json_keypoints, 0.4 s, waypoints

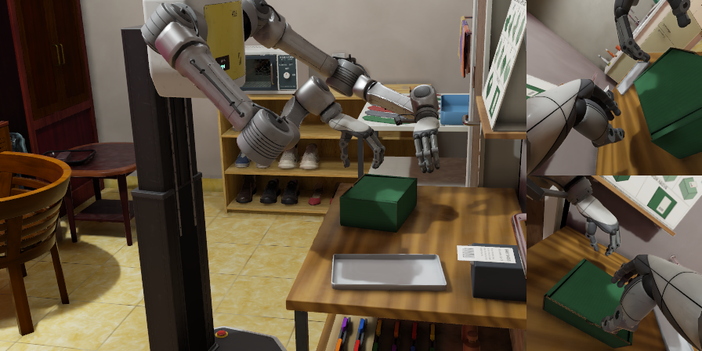R 502 45 155, 9 7 -99, 100 -1 9, 69, tips 12 8 134, 25 94 135, 7 94 135, -12 94 131. L 667 123 129, 27 -31 -91, -8 94 -34, 24, tips 15 -30 135, 25 -71 135, 6 -71 136, -11 -72 132. Base. Camera 1003 -1635 673, -41 86 -30, 91 42 -5
{"right": {"points": [491.4, 36.6, 274.3, 457.4, 45.2, 151.2, 546.2, 44.1, 158.9], "thumb": [11.7, 8.3, 134.0], "index": [24.7, 93.6, 135.4], "middle": [6.8, 93.7, 135.4], "ring": [-11.8, 94.1, 131.2]}, "left": {"points": [634.8, 160.3, 238.6, 664.9, 143.5, 121.5, 668.5, 102.0, 136.8], "thumb": [15.2, -30.3, 134.5], "index": [25.3, -70.9, 135.3], "middle": [6.4, -71.1, 135.5], "ring": [-11.4, -72.0, 131.7]}, "base": [0.0, 0.0, 0.000]}

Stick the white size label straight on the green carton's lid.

{"right": {"points": [491.1, 36.7, 274.3, 457.4, 45.1, 151.2, 545.7, 44.1, 158.9], "thumb": [11.5, 8.4, 134.0], "index": [24.6, 94.1, 135.4], "middle": [6.8, 93.9, 135.5], "ring": [-11.8, 94.3, 131.2]}, "left": {"points": [631.9, 181.7, 238.4, 662.0, 165.0, 121.3, 665.6, 123.5, 136.6], "thumb": [15.0, -30.4, 134.6], "index": [25.1, -70.7, 135.4], "middle": [6.3, -70.5, 135.4], "ring": [-11.3, -72.1, 131.7]}, "base": [3.3, -19.3, 0.000]}
